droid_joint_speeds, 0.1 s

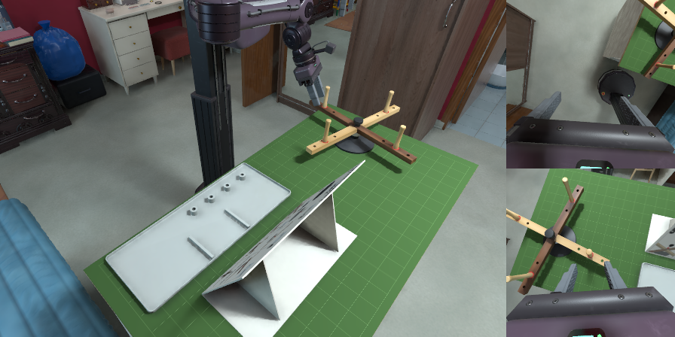R joints 101 51 -101 132 -76 -22 163, 439 -150 241, 43 5 -90, 11 -99 0, 51. L joints 14 120 -2 123 -84 31 120, 338 405 360, 0 0 -100, 0 -100 0, 110. Torso joints 860. Base. Camera 711 -1063 761, -37 65 -67, 87 49 0

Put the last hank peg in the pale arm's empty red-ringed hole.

[0.57, 0.06, -0.27, 0.31, 0.04, 0.31, 0.25, 0.54, -0.03, 0.02, 0.04, -0.02, 0.00, 0.02, -0.01, 0.00, -0.009, 0.000, 0.000, 0.00]
